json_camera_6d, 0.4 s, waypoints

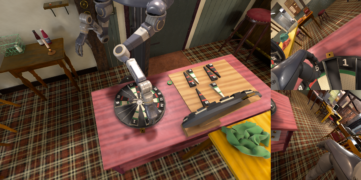R -403 -321 1101, 3 58 82, -50 72 -49, 96, tips 15 -12 123, 21 106 124, 4 106 125, -13 107 122, -28 104 102. L 92 195 884, 3 60 80, -39 -73 56, 21, tips 15 -28 124, 23 -64 126, 6 -64 125, -10 -43 56, -22 -42 50. Base. Camera 887, -3 -58 -82
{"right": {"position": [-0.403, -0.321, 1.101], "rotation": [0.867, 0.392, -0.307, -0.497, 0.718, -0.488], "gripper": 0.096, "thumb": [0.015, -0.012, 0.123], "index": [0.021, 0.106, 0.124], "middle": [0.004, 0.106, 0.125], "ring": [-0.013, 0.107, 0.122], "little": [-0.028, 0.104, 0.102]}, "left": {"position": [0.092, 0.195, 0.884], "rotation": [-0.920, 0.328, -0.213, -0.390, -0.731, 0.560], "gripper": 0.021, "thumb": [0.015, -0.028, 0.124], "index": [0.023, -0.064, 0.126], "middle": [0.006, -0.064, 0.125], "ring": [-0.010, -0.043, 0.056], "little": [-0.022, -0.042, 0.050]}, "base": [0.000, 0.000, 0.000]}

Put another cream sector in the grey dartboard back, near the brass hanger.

{"right": {"position": [-0.403, -0.321, 1.101], "rotation": [0.867, 0.392, -0.306, -0.497, 0.718, -0.488], "gripper": 0.096, "thumb": [0.015, -0.012, 0.123], "index": [0.021, 0.106, 0.124], "middle": [0.004, 0.106, 0.125], "ring": [-0.013, 0.107, 0.122], "little": [-0.028, 0.104, 0.102]}, "left": {"position": [0.092, 0.199, 0.888], "rotation": [-0.920, 0.329, -0.211, -0.390, -0.747, 0.538], "gripper": 0.006, "thumb": [0.018, -0.052, 0.117], "index": [0.022, -0.051, 0.121], "middle": [0.005, -0.055, 0.121], "ring": [-0.010, -0.043, 0.056], "little": [-0.021, -0.041, 0.051]}, "base": [0.000, 0.000, 0.000]}
